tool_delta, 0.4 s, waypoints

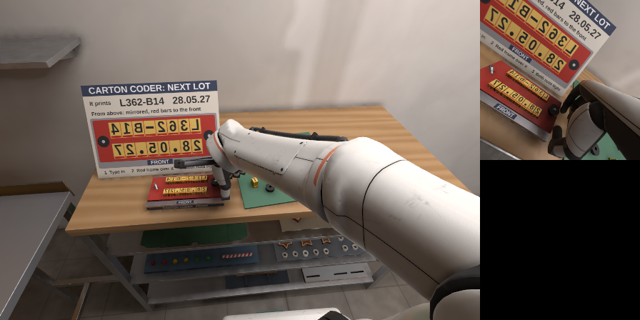R -47 555 473, -1 100 -4, -8 4 100, 20, tips 25 38 155, 24 96 157, 9 61 105, -14 57 94, -30 55 85. Base. Camera 593, 0 68 73, 100 0 0

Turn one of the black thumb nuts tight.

R539519500499500500499t500501500i500500500m500500500l500500499 B499500500
